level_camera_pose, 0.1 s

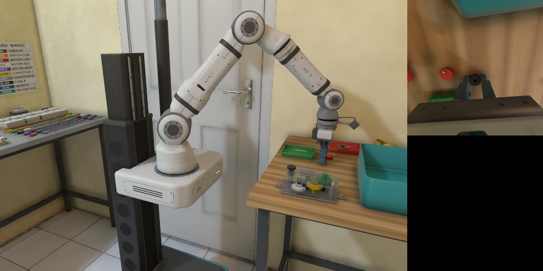R 429 400 974, -1 100 0, -47 0 -88, 24. Base. Camera 1236, -1 29 96, 100 2 0
R607600494499600500453500412024 B500500500

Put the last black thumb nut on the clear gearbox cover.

R607599494499600500456500410000
